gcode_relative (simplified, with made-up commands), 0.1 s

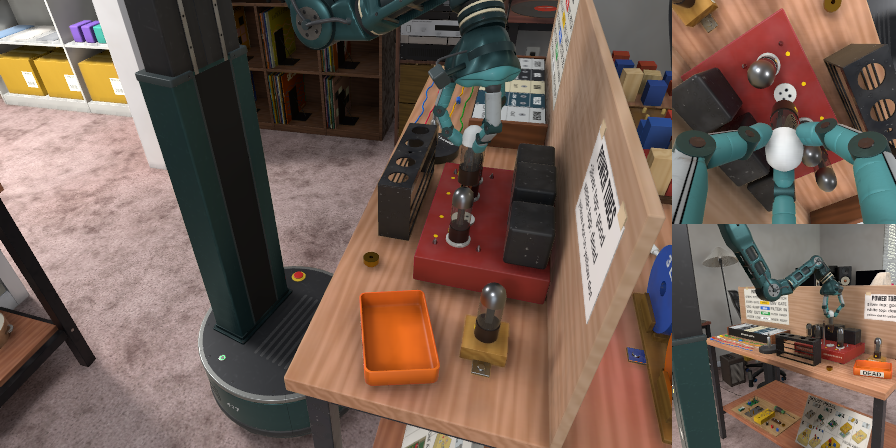R 532 -67 216, 1 0 -100, -67 74 -1, 24, tips 0 -20 151, 18 10 151, -18 10 151. Camera 712 -711 558, -45 65 -61, 85 53 -6

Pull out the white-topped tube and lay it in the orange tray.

G91 G1 X-0.5 Y-11.6 Z17.5 A-1.7 B-1.4 C-0.5 S9.2
